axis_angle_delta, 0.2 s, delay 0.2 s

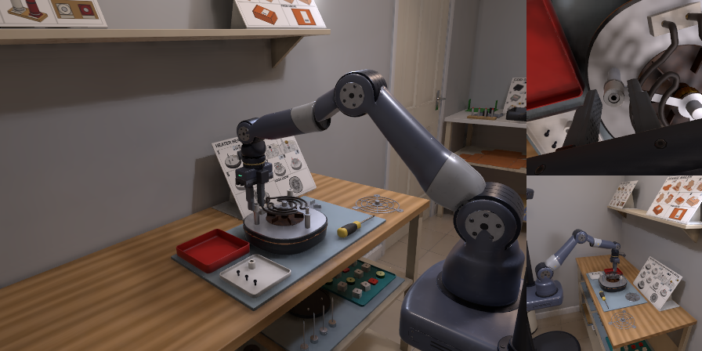R 654 82 135, 1 0 -100, -1 -100 0, 30. Base. Camera -108 803 571, 67 -67 -31, -72 -69 -5

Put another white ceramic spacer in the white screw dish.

position: 0.0 0.0 0.0; gripper: 0.0
base: 0.0 0.0 0.0
